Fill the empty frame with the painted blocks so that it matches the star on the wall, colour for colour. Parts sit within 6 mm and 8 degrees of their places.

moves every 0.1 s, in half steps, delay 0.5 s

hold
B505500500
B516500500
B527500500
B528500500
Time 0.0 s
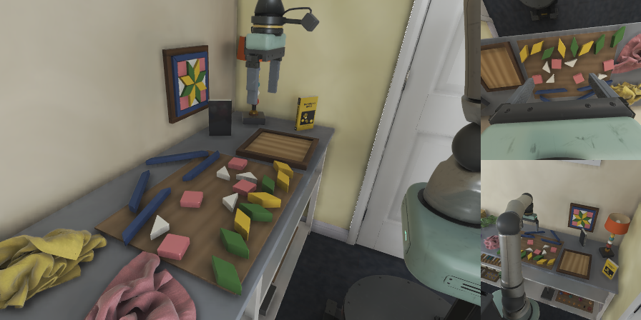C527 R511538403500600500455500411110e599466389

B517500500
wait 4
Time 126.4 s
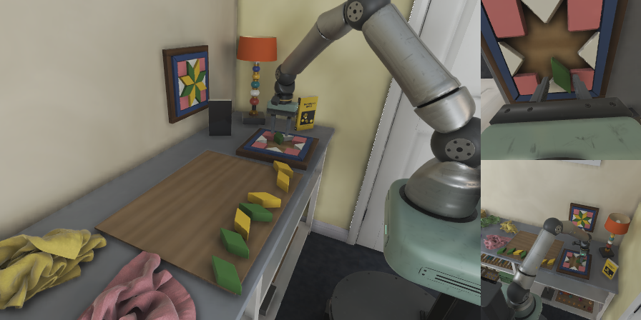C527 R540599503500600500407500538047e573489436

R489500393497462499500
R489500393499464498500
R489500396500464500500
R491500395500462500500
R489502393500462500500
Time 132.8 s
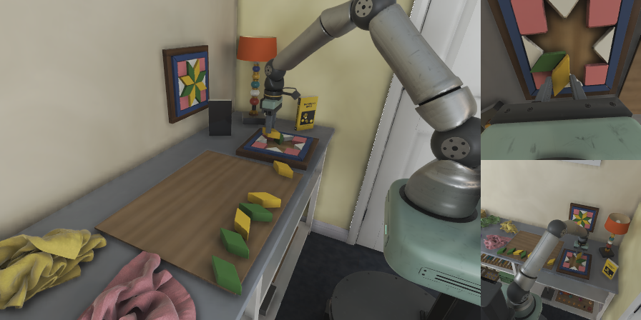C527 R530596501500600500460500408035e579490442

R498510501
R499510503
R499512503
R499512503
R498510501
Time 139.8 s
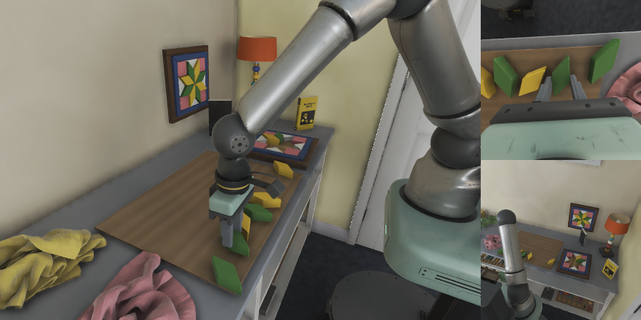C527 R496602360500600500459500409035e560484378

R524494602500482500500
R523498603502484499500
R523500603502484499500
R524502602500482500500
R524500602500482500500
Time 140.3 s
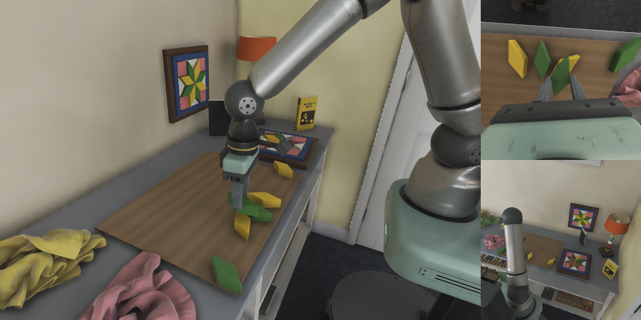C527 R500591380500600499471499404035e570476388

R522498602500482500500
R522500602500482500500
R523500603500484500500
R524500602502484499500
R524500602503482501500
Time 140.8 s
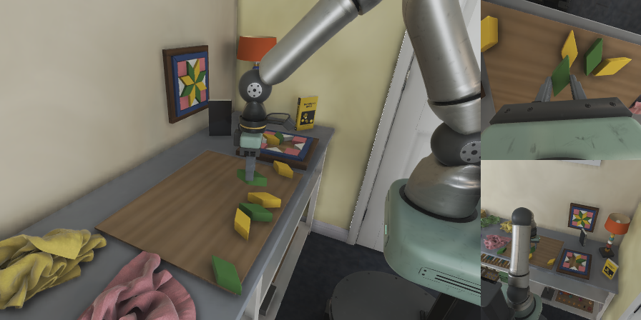C527 R507591409500600499487499401035e575474400

R523500601500482500500
R523500603500482500500
R523500603500482500500
R524500602500484500500
R524500602501484502500
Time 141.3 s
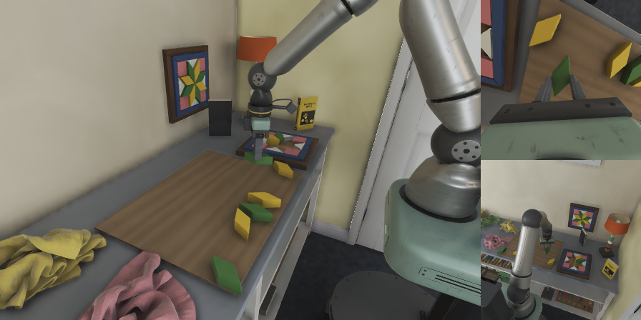C527 R513591437500600500504500400035e578474412

R523502601501482502500
R523502601502482499500
R521504595502484499500
R518508580500486500500
R510514549
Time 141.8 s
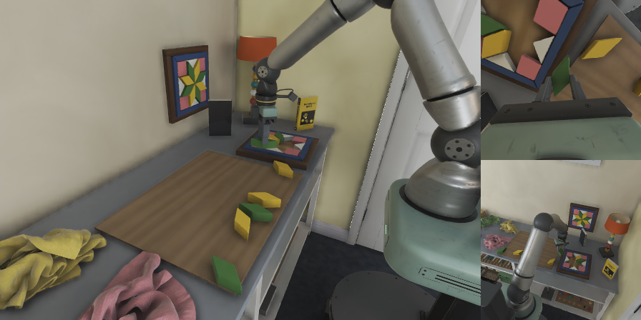C527 R520591466500600499521499402035e581478425

R504518519
R501514504503498501500
hold
R497502499500500500500
hold
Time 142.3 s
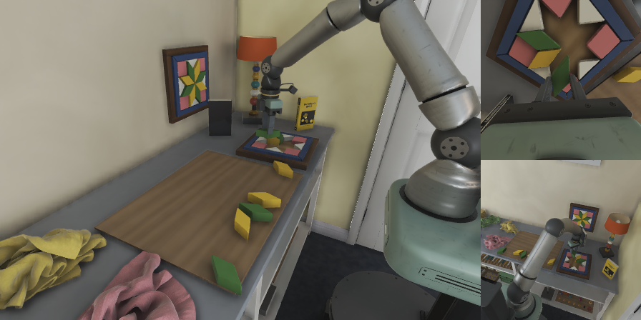C527 R526592491500600499535499406035e582485439

R500500500
hold
hold
R500504500
R501506502
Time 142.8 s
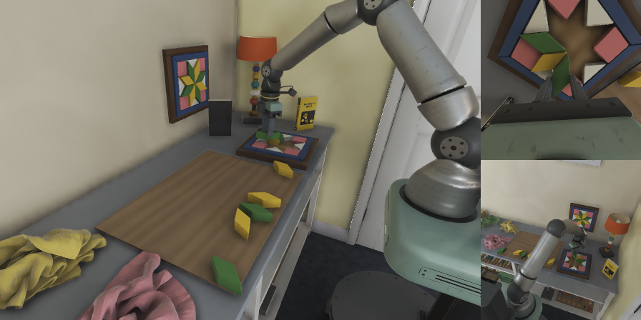C527 R526595492500600500536500407035e582487441

R503508501
R502510499
R500510500
R500510500
R502510499
R502510499
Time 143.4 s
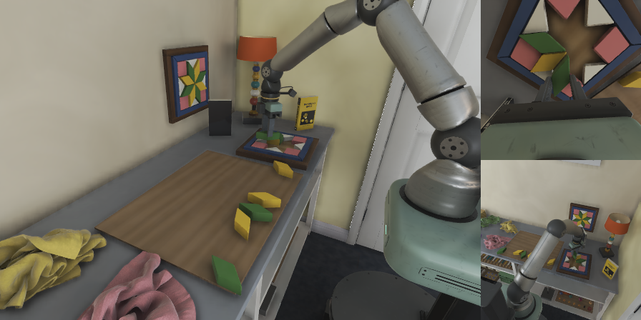C527 R526596492500600500536500407035e582487441

R498510501
R499510503
R499510503
R500512500
R500512500
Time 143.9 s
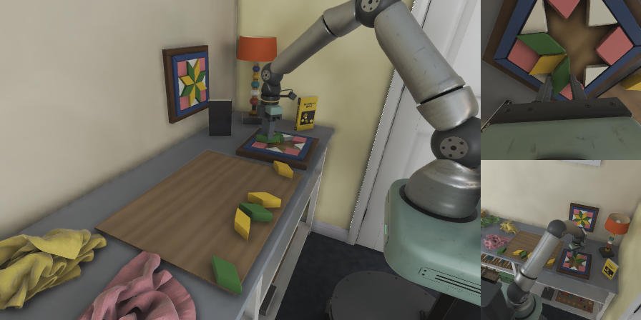C527 R526598492500600500536500407035e581488442

R502510499
R500506500
R500502500
hold
hold
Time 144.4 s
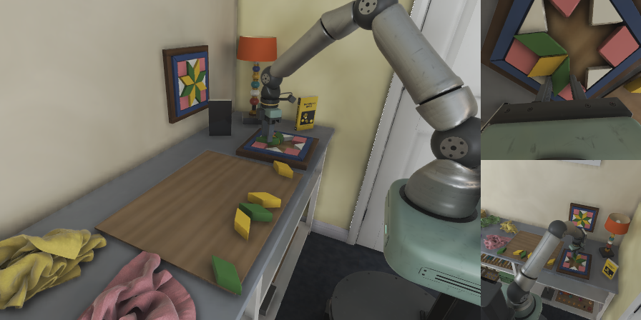C527 R526601492500600500536500407035e580490443

R500500500500500500510
R500500500500500500504
hold
hold
R500494500
R501478497
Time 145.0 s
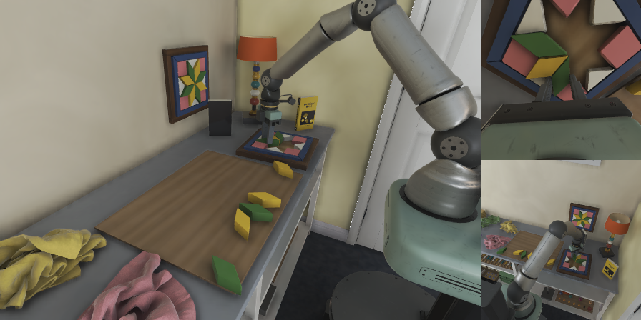C527 R526603492500600500536500407035e580490443

R497464478500502500500
R493458444500506500500
R488464416500508500500
R488476399500508500500
R487490393500510500500
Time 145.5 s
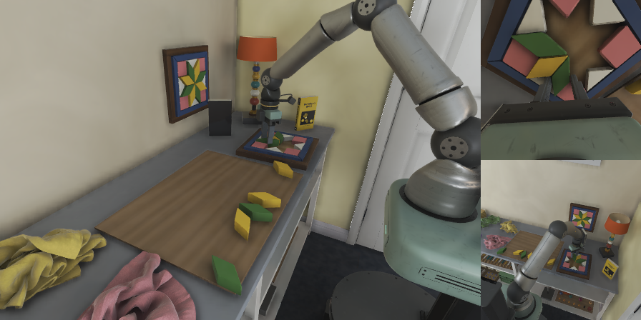C527 R526602492500600500536500407039e580490443

R486496391500510500500
R487500393497510499500
R488500391497510499500
R487500393500508500500
R487498393500508500500
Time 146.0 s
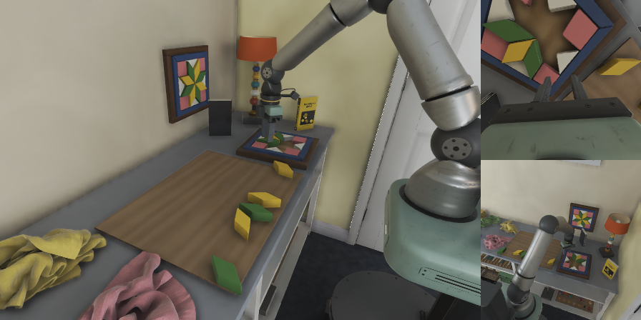C527 R524593472500600500530500405039e582480432

R488500391500510500500
R488500391500510500500
R487500393499510498500
R485500394497510499500
R486504395498508501500
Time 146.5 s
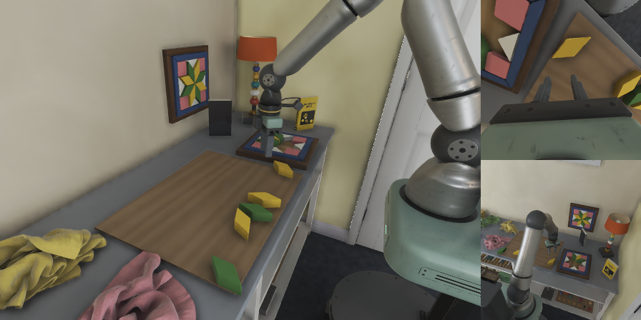C527 R520593442500600500521500402039e582474417

R489506403500508500500
R492510425500506500500
R496516459500504500500
R498518487
R498512497
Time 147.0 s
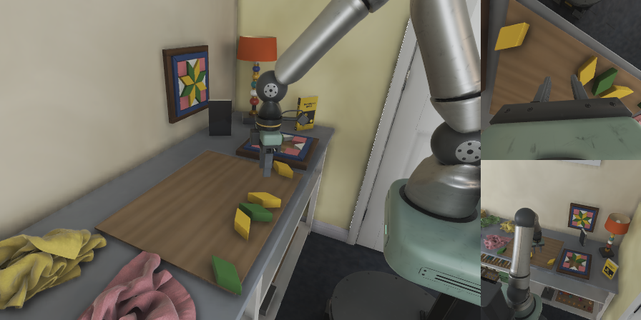C527 R516593412500600500512500401039e581471404

R500504500
hold
hold
R500500500
hold
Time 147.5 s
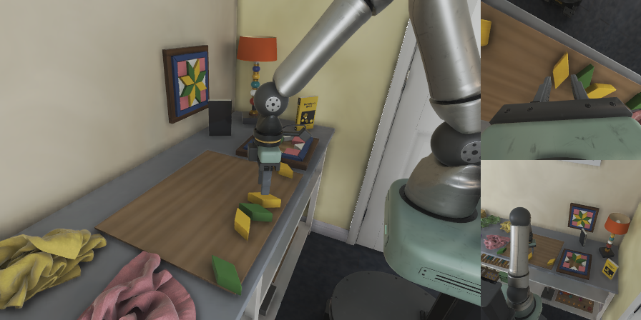C527 R515597399500600500507500400039e577472398

R500502500500500500509
R500506500
R500512500
R500520500
R500524500
R500522500
R500518500
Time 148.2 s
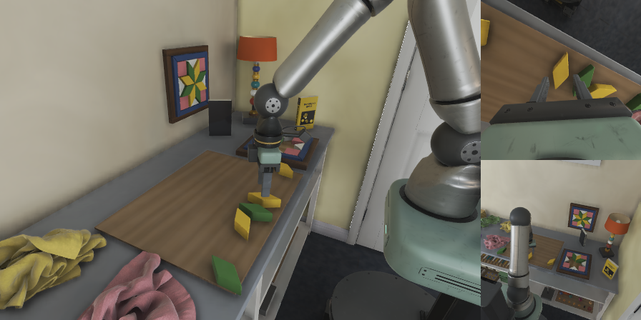C527 R515597398500600500507500400048e577472398

R500512500
R500506500
hold
hold
hold
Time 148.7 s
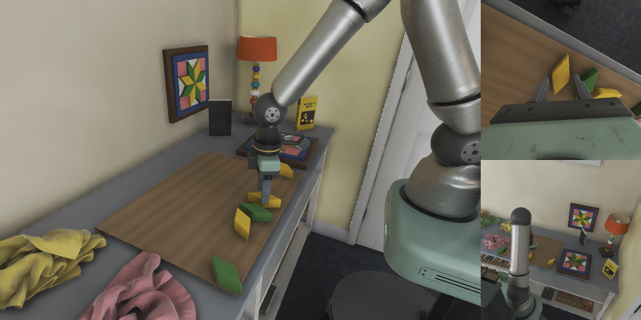C527 R515602398500600500507500400048e574474399

R500500500500500500482
hold
hold
hold
R501494502500498500494
R501478504
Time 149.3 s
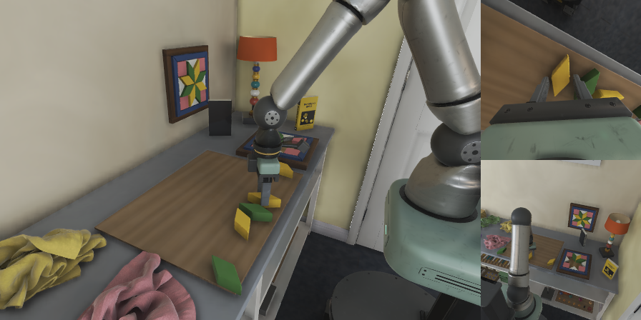C527 R515604398500600500507500400048e572475399

R502462518500494500500
R509450545500484500500
R513450571500474500500
R515464589500468500500
R515482596500464500500
R518492600500464500500
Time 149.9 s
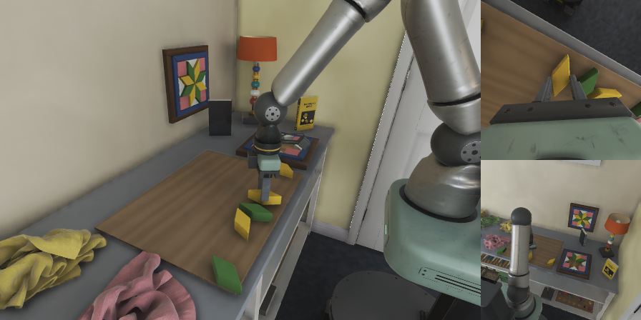C527 R515600399500600500509500400035e574474399

R519498598500464500500
R519500598502464499500
R517500598502464499500
R517500598500462500500
R518500600500462500500
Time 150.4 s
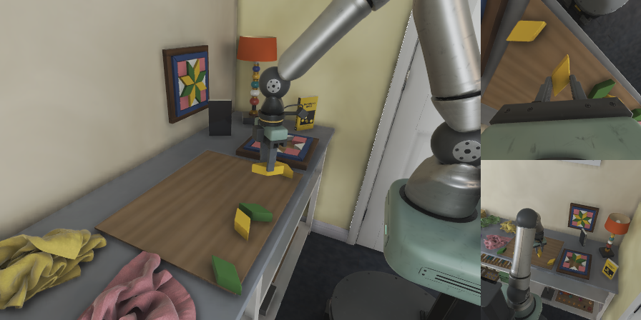C527 R519591421500600500536500407035e583470407

R519500598500464500500
R517500598501464502500
R517502598503464501500
R516504594502466499500
R516506586500468500500
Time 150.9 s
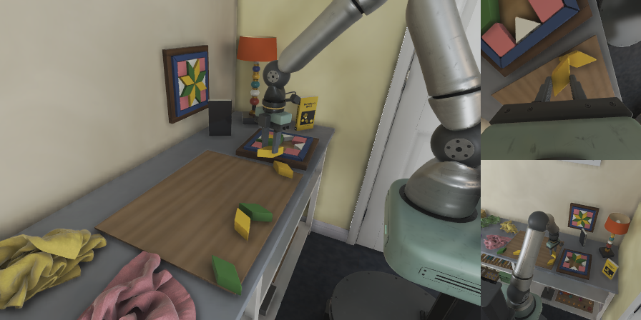C527 R524591449500600499566500425035e586473419

R512510567500476500500
R508516536500486500500
R501516512
R499510503
R500506500
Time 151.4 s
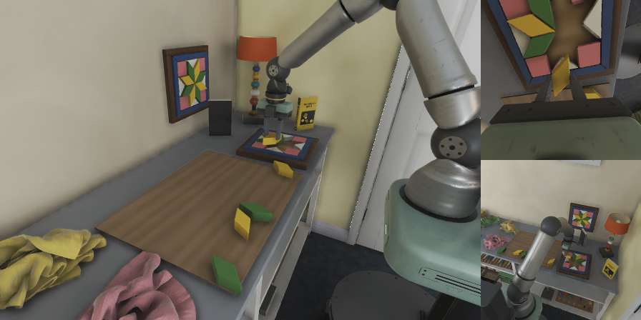C527 R529591476500600500587500451035e589478433

hold
hold
hold
hold
R500504500
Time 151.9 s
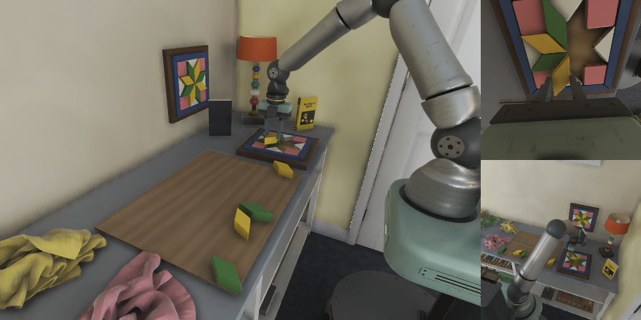C527 R530595483500600500591500460035e589482440

R499508498
R499510498
R502510499
R504510502
R502510503
R501510502
R500510500
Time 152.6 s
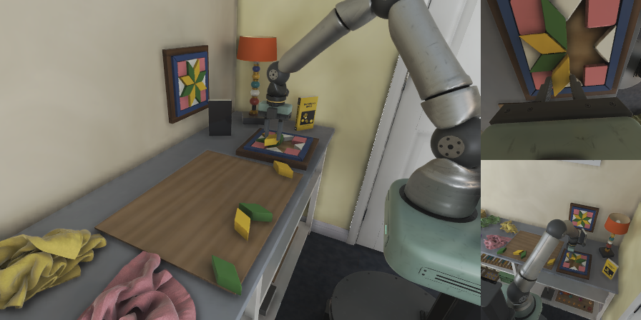C527 R530596482500600500591500459035e589483440

R500510500
R499510498
R499512498
R499512498
R499510498
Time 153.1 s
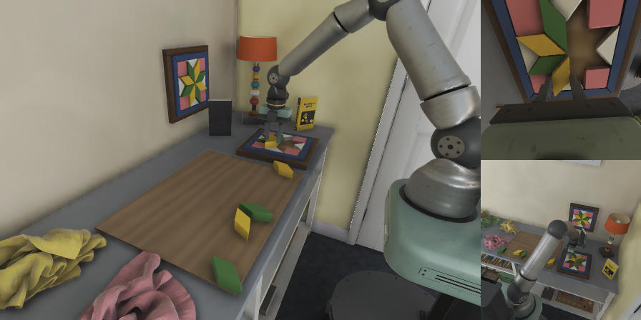C527 R530599483500600500591500459035e588484441

R500508500
hold
R500502500
hold
hold
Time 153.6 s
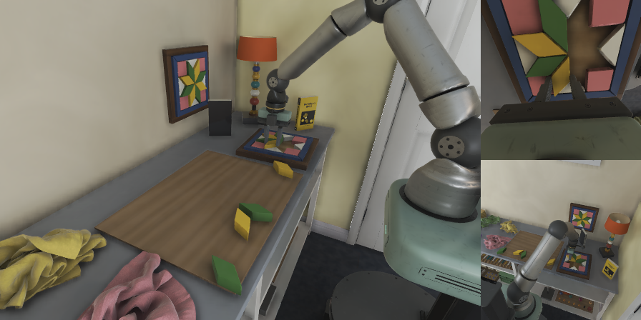C527 R530602482500600500591500459035e587485442

R500502500500500500510
R500502500500500500504
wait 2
R500492500
R500478500
R496464483500498500500
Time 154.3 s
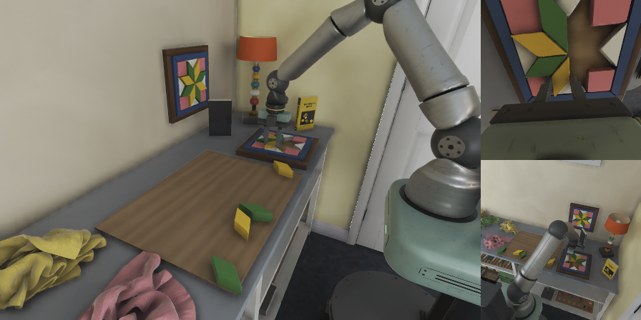C527 R530603482500600500591500459045e586486443

R486458451500496500500
R478462423500494500500
R476476409500494500500
R474490402500494500500
R471496398500492500500
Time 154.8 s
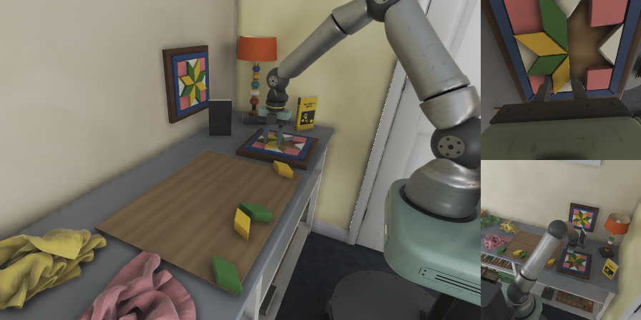C527 R530600482500600500591500459039e587485442

R472498400500492500500
R473500402500492500500
R472500400499492498500
R472500400499492498500
R473500402500492500500
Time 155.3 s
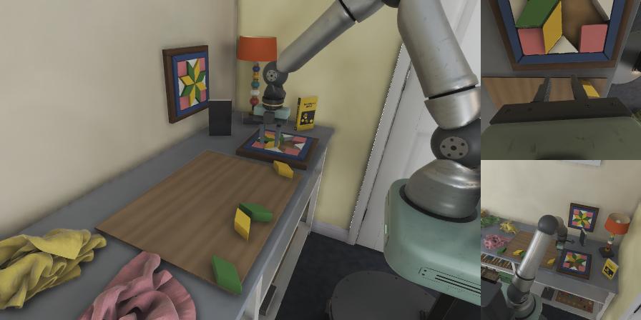C527 R524593459500600500594500465039e587477430

R475500401500492500500
R474500399498492501500
R472500400498492501500
R472500400500492500500
R472500400500494500500
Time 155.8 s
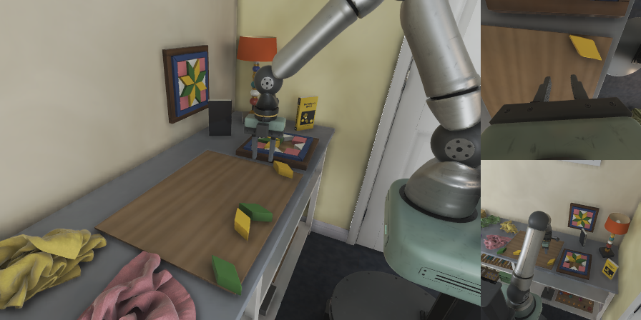C527 R516593431500600500596500472039e583474419

R472502400500494500500
R472502400500492500500
R474502406498492501500
R478506415498494501500
R483510436500496500500
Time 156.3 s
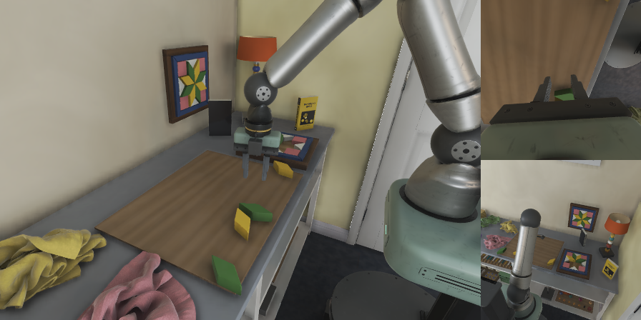C527 R509593403500600501598500480039e577474410

R492518467
R496516491
R499510498
R500504500
R501502502500498500500
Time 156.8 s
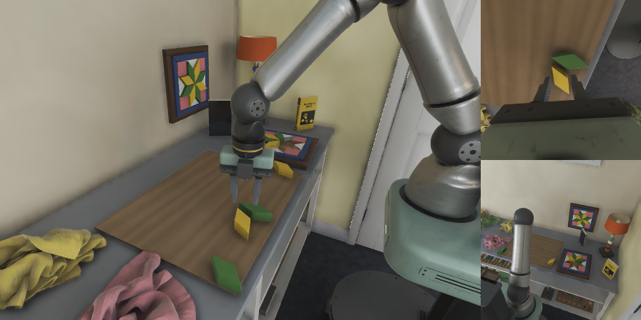C527 R502594378500600500599500486039e569477401

hold
hold
hold
R500504500500500500509
R500510500
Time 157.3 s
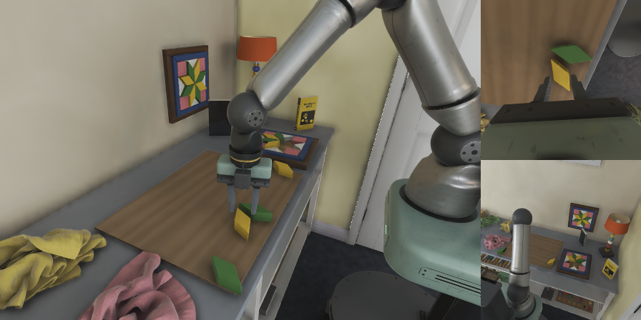C527 R501597375500600500599500486039e566479399

R500518500
R503522501498500501500
R502522499
R500520500
R500514500
R500508500
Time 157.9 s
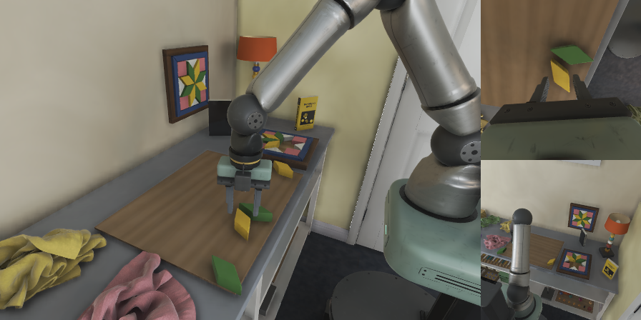C527 R501598376500600500599500487048e565480399

hold
hold
hold
R500500500500500500482
hold
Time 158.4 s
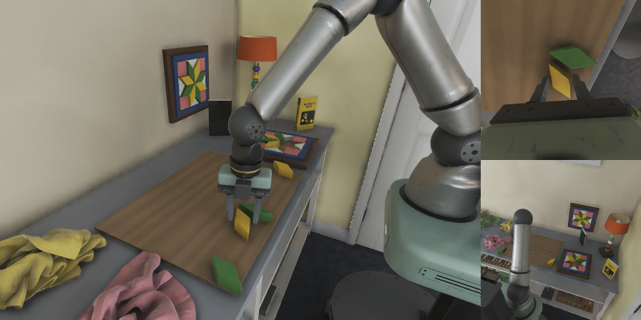C527 R502603376500600500599500487048e563482399

hold
hold
R500492500
R500476500500500500494
R505460514500502500500
R513446537500508500500
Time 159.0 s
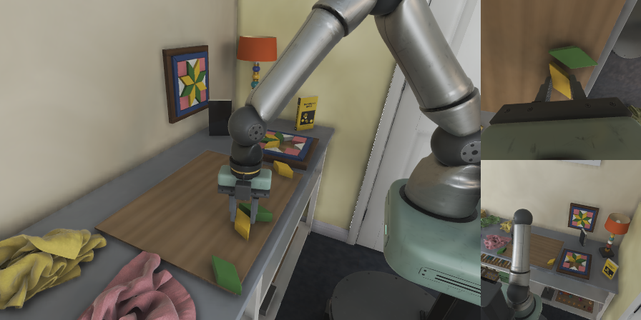C527 R501604376500600500599500487035e562482399

R524450563500516500500
R533468584500520500500
R536486594499522498500
R536494599501524497500
R537498599502524499500
R538498598500524500500
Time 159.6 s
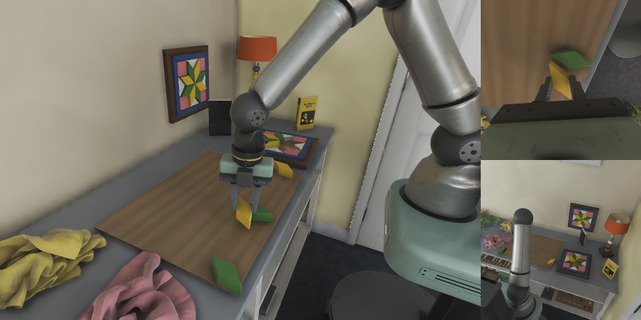C527 R503595379499600500599501484035e569478401

R539500599500524500500
R538500600502524499500
R538500598502524499500
R538500598500524500500
R536500599500524500500
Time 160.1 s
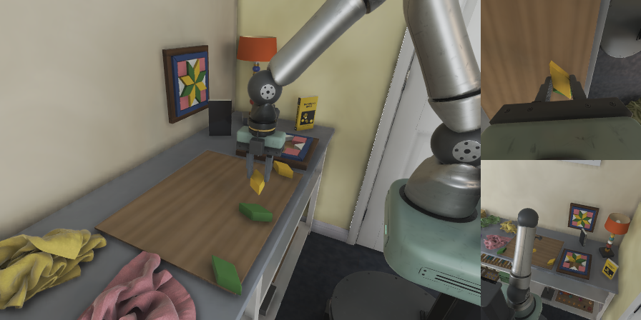C527 R512591405500600500593500463035e580472408

R536500599500526500500
R538500598502524499500
R538500598502524499500
R536500599500524500500
R538500600500524500500
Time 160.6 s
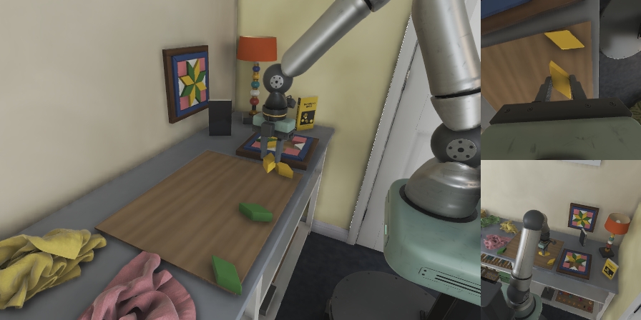C527 R523591432500600500582500443035e587471415

R538500598500524500500
R538500598500524500500
R538500598502524499500
R536502599502524499500
R536504594501524502500
